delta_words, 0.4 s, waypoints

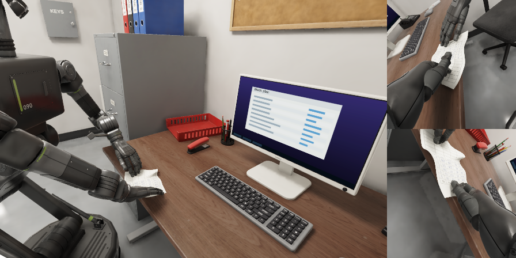R -178 570 558, 18 98 -6, 41 -2 91, 30, tips 56 104 75, 27 144 97, 4 153 102, -18 144 97, -40 123 85. L -300 541 774, -1 99 -12, -85 6 53, 0, tips 55 -104 74, 21 -106 124, 4 -106 125, -13 -107 122, -32 -103 103. Camera 1285, 1 39 92, 100 -2 0

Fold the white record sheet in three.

R left 2 down 5 near 2 tipnear 1 tipleft 1 close 15t500500500i501496504m500496504r500500500l500500500 L left 2 down 6 away 4 ccw 1 open 1i500500500m499502501r500500499
